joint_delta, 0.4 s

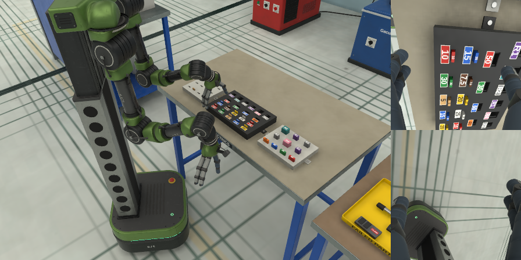R joints 31 -2 122 14 -110 98, 379 -446 77, -14 -44 -89, -57 -70 43, 126, tips 0 -75 146, 12 74 147, -12 74 147. L joints -37 1 116 -45 -95 -123, 459 55 86, 12 8 -99, 82 55 14, 125, tips 0 72 146, 12 -70 147, -12 -70 147. Torso joints 685. Base. Camera 344 -1299 1080, 0 75 -66, 100 -6 -7

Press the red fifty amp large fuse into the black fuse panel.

R500500499500500500500i500500500m500500500 L582605462581394468464t500480499i500519499m500519499 B500500500
